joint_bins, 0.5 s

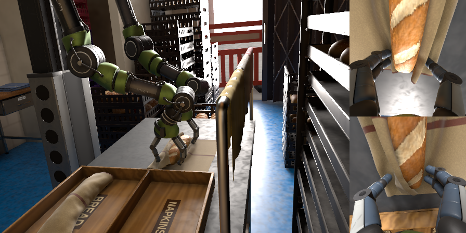R joints -12 6 65 9 -110 13, 389 -142 17, 0 0 -100, 100 -2 0, 69, tips 0 -43 146, 12 45 147, -12 43 147. L joints -23 11 58 15 -106 22, 393 56 17, 0 0 -100, -100 1 0, 69, tips 0 43 146, 12 -42 146, -12 -44 147. Torso joints 836. Base. Camera 716 -1063 470, -29 91 -29, 96 28 -8

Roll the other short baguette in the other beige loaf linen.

125 115 144 130 126 131 138 128 127 127 128 126 128 128 128 128 123 113 147 132 125 134 136 128 128 128 128 128 128 128 129 128 128 128 128 128
